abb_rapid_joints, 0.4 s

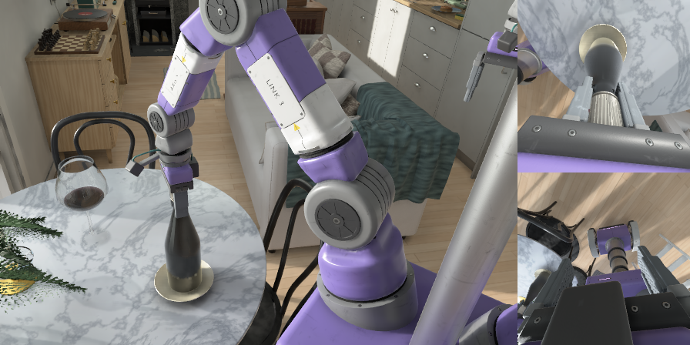R joints -45 33 -12 74 -10 84 36, 427 43 526, 0 0 -100, 0 -100 0, 94. L joints 94 13 8 116 -5 31 -115, 53 560 254, 1 0 -100, 54 84 0, 33. Torso joints 343. Camera -471 19 835, 71 45 -55, 56 -83 4
T_ROB_R: MoveAbsJ [-45.1,33.5,-12.3,74.4,-9.8,84.3,36.1], vmax, fine, tool0;
T_ROB_R: g_MoveTo 94.0;
T_ROB_L: MoveAbsJ [94.1,13.1,8.4,115.9,-5.2,31.3,-114.9], vmax, fine, tool0;
T_ROB_L: g_MoveTo 33.3;
Set_torso [342.6];

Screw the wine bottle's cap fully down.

T_ROB_R: MoveAbsJ [-45.4,33.9,-12.2,73.8,-9.8,84.6,36.3], vmax, fine, tool0;
T_ROB_L: MoveAbsJ [95.5,15.0,9.9,116.0,-6.7,29.5,-122.6], vmax, fine, tool0;
T_ROB_L: g_MoveTo 0.0;
